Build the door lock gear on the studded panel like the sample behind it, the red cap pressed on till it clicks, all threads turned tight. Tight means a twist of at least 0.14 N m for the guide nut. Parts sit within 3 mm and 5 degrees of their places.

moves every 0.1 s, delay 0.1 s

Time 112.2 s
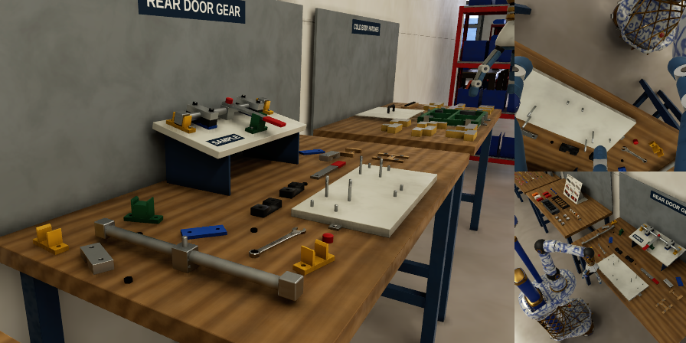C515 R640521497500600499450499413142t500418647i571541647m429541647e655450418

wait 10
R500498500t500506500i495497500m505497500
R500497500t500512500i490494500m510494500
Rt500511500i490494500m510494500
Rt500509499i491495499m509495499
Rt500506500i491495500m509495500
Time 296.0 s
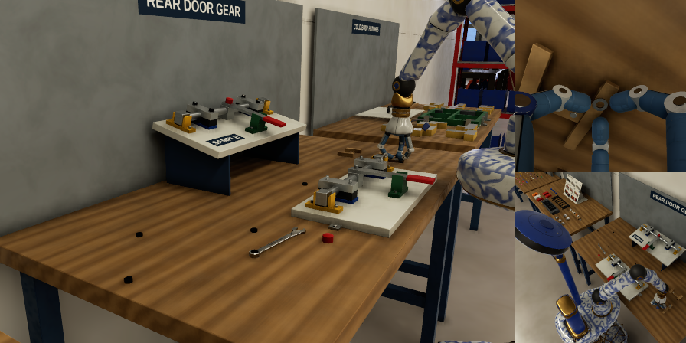C515 R620591623500600500447500415022t500481633i517510633m484510633e647464581

hold
Rt500506500i496497500m504497500
R500500500
Rt500505500i496498500m504497500
Rt500504500i496498500m505497500
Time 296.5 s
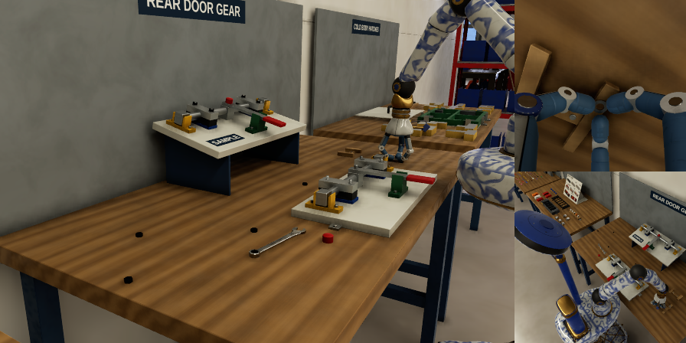C515 R620591623500600500447500415013t500487633i513507632m487507633e647464581

Rt500504500i496498500
Rt500502500i498499500m502499500
Rt500501498i497498497m503498497
Rt500503497i495497496m505497496
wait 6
R500492500
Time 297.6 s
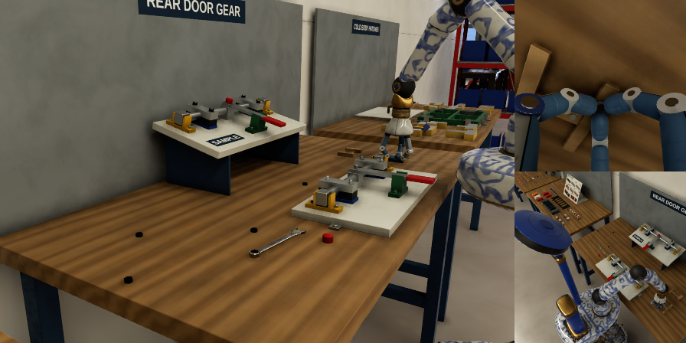C515 R620591623500600500447500415010t500488633i512507633m489506633e647464581

R500483500
R499470498
R497461493500502500500
R489465480500508500500
R480476465499514500500
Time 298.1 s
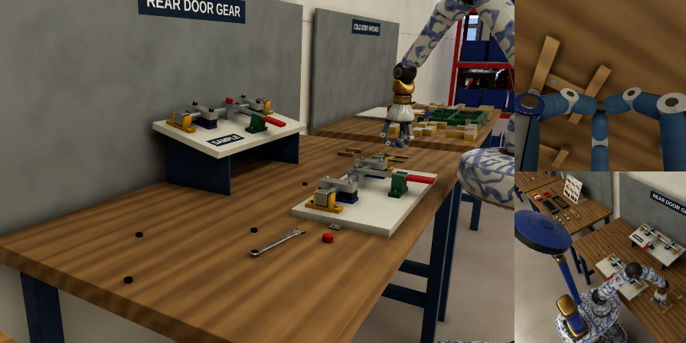C515 R617575617499600501440500420010t500488633i512507633m489506633e650455571

R474487457499518500500
R473494454499519500500
R473497453499519500500
R473497453499519500500
R473496453499519500500
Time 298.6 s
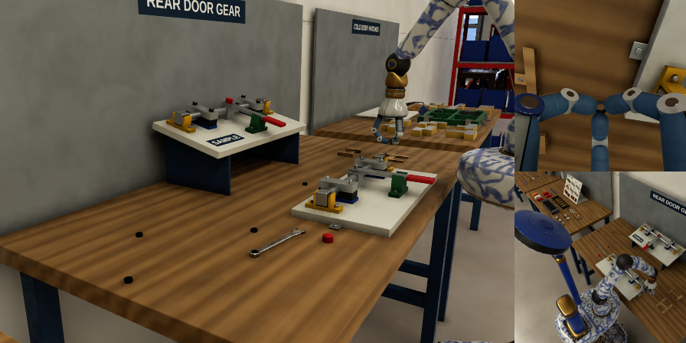C515 R604572595500600501418500442010t500488633i512507633m489506633e644449556

R474497454499519500500
R474497454499519500500
R474497453499519500500
R473497453499519500500
R473497453499519500500
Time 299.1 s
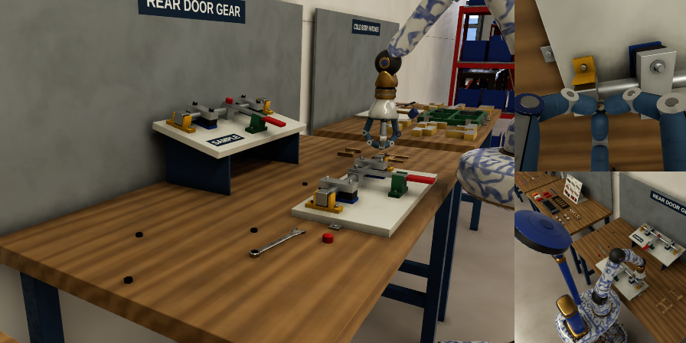C515 R589570570500600500403500474010t500488633i512507633m489506633e637448543

R474497454500519501500
R474497454500519501500
R473496453499519500500
R473496453499519500500
R473497453499519501500
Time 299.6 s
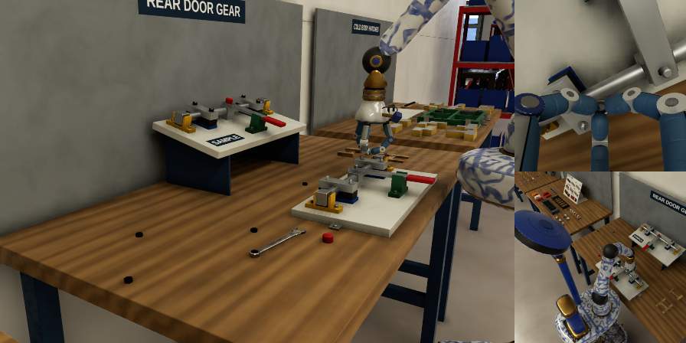C515 R575568545500600501400500510010t500488633i512507633m489506633e631449530

R474497453499519501500e488508474
R474497454499519501500
R474497454499519500500
R474501455499518500500
R477506459500517501500
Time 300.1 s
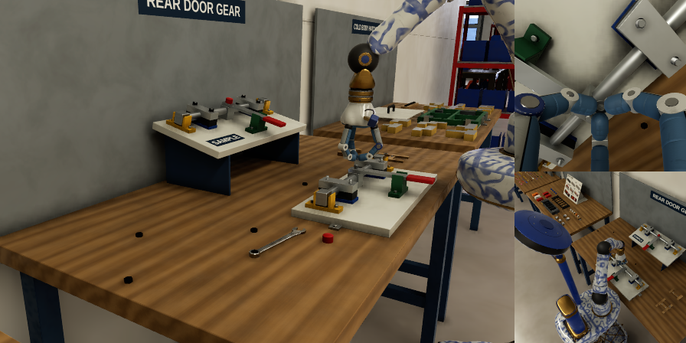C515 R560567520501600500410500543010t500488633i512507633m489506633e624455517

R485512473500511501500
R493514488499505501500
R498510497
hold
R501500500500500500500
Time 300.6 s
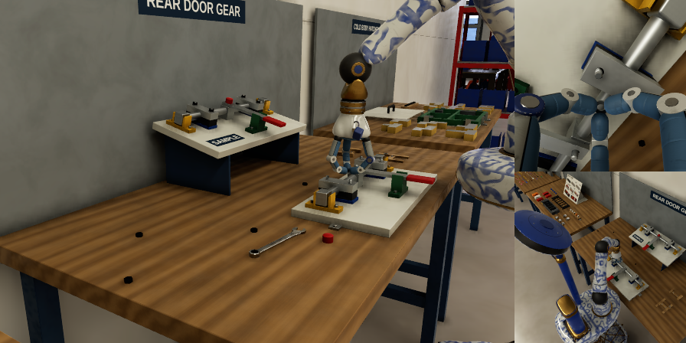C515 R556572512500600500415500553010t500488633i512507633m489506633e620459512

R500500501
hold
hold
hold
R501500490
R501501480501500499500
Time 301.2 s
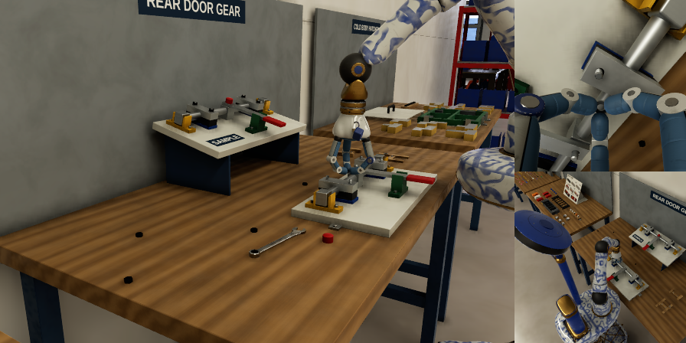C515 R556572512500600500415500553010t500488633i512507633m489506633e620459512

R501503480
R501505487
R501507494
R500507498
R500504500
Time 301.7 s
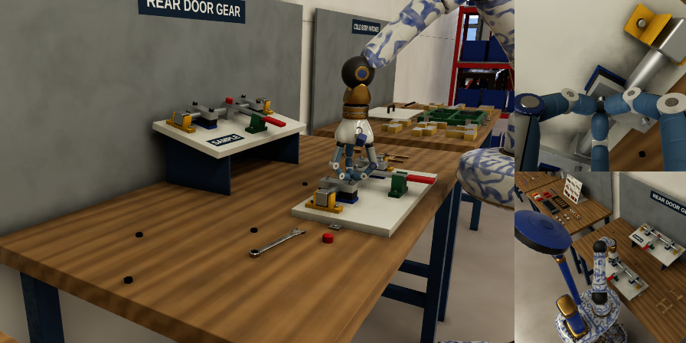C515 R556575505501600501415500553010t500488633i512507633m489506633e619461508

hold
hold
hold
R500502500t500502498i496498497m504498497
R500503500t500501499i499499499m501499499
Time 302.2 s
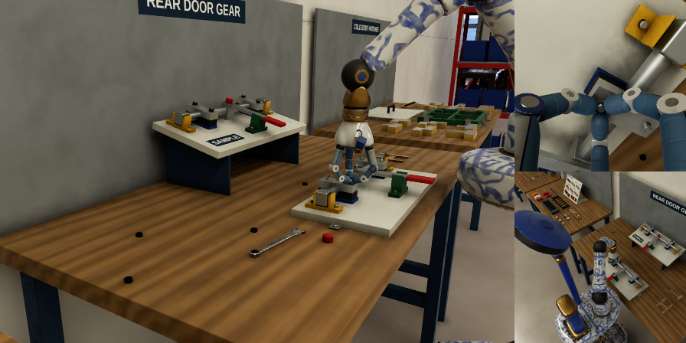C515 R556576505501600501415500553010t500488633i512507633m489506633e618462508

Rt500499500i501500500m499500500
Ri501501500m499501500
Rt500498500i502501500m498502500
R500498499500501500500t500494500i505503500m495503500
R497489492500508500500t500489500i509505500m491505500
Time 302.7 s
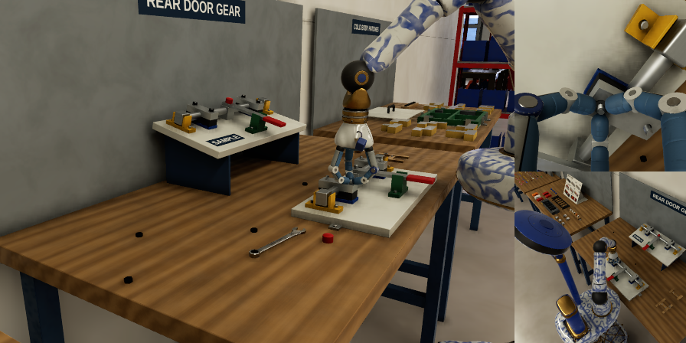C515 R556576505501600501415500553016t500485633i514508633m487507633e618462508

R493481482500516500500m492505500
R488484470500526500500
R483493462499535500500i502501500
R481499458499539501500
R482501457500540501500
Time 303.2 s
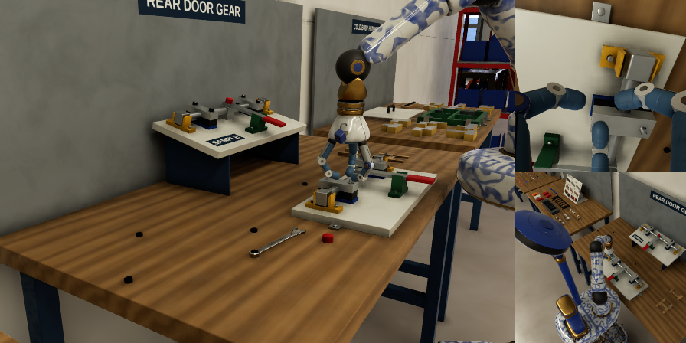C515 R548570486501600501459500591034t500475633i521512633m479512633e618466497

R483501457500540501500
R482502458499540501500
R482502458499540501500
R483504458499539501500
R484514461499536501500
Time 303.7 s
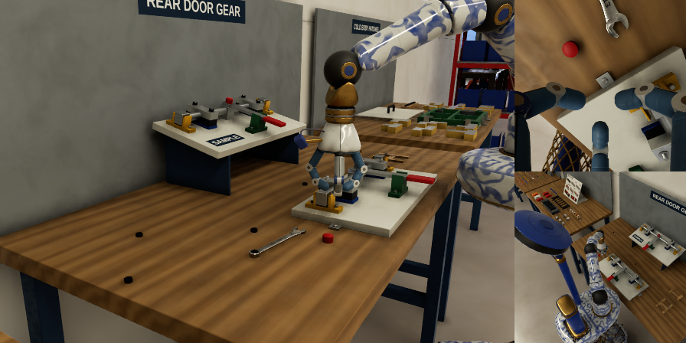C515 R539571466500600500525499597034t500475633i521512633m479512633e614482484

R486524467499531500500
R491526480499519500500
R497523493499508501500
R500513500
R500504501
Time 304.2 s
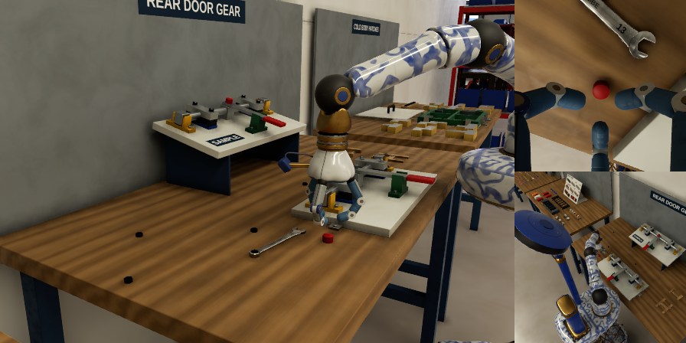C515 R535582456500600500553500585034t500475633i521512633m479512633e610496480

hold
hold
R501507501
R502514501
R502517500
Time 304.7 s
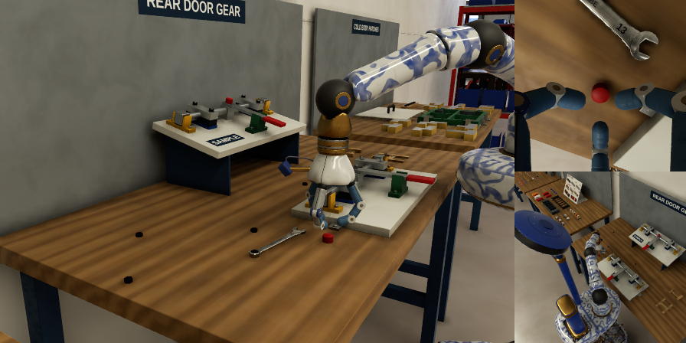C515 R535587457500600500553500585034t500475633i521512633m479512633e609497479

R502515500
R501513500
R500511501
R500506501
hold
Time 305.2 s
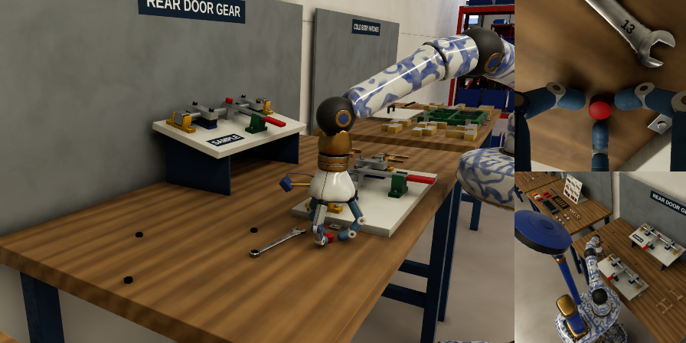C515 R536592457500600500553500585034t500475633i521512633m479512633e609500479

hold
Rt500504500i497499500m503498500
Rt500506500i496498500m505497500
Ri496498500
Rt500504500i496498500m505497500
Rt500503500i496498500m505497500
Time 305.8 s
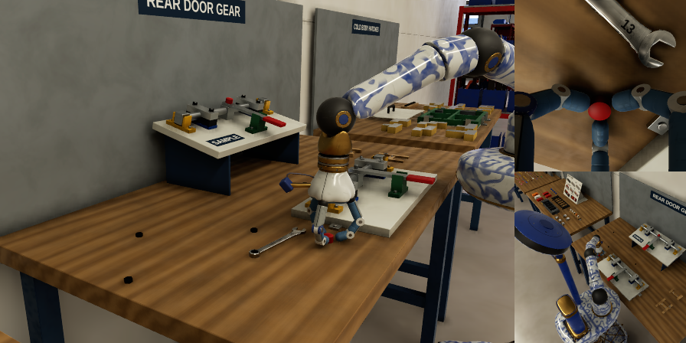C515 R536592457500600500553500585024t500481633i518510633m483510633e609500479

Rt500503500i496497500m505497500
Rt500499499i499499499m501499499
Rt500502497i496498496m505498496
Rt500506496i491496494m508496493
Rt500508495i489494493m511494492
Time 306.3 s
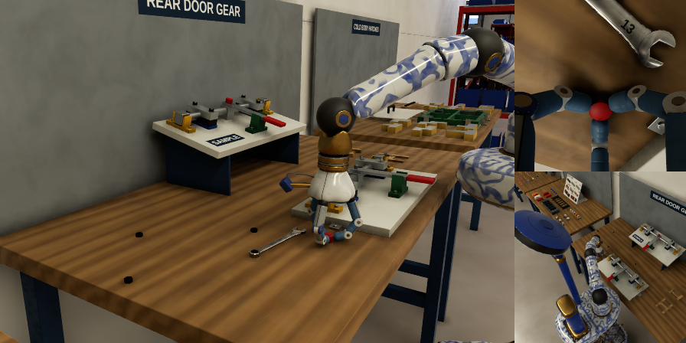C515 R536592457500600500553500585018t500482632i515509632m486508632e609500479

Rt500507497m510495494
Ri491495494
hold
Rt500506496
hold
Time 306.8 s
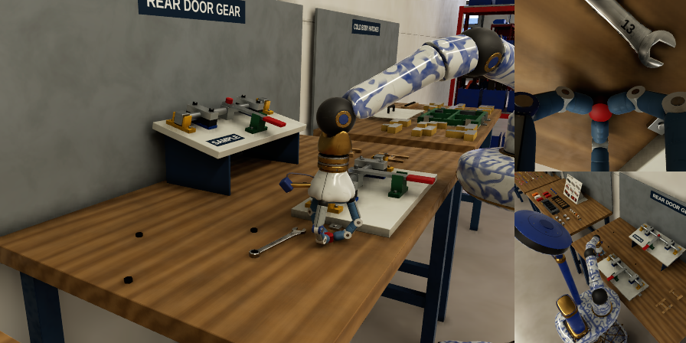C515 R536592457500600500553500585017t500483632i515508631m487507632e609500479

hold
R500492500
R500482500
R501469502
R503461507501501499500
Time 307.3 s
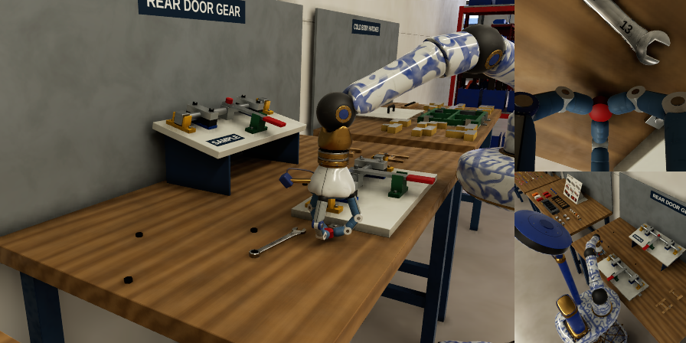C515 R536587457500600500553500585017t500483632i515508631m487507632e610495479

R510465521501504499500
R517475536500507500500e518459505
R521484544500509500500
R523491547501510499500
R523495549501510499500
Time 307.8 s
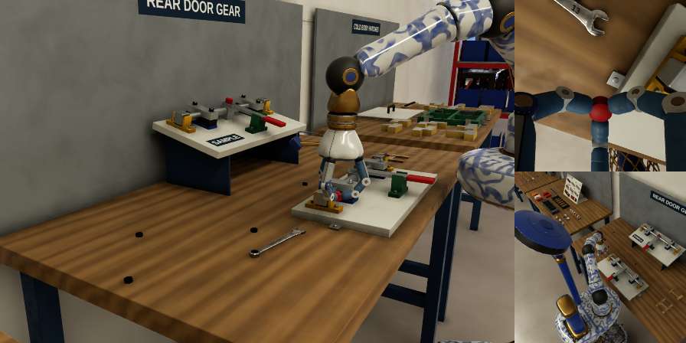C515 R544573472500600500562501579017t500483632i515508631m487507632e618476483

R523496550501510500500
R523495550501510500500
R522495549500510499500
R522495549500509499500
R523495550501509499500
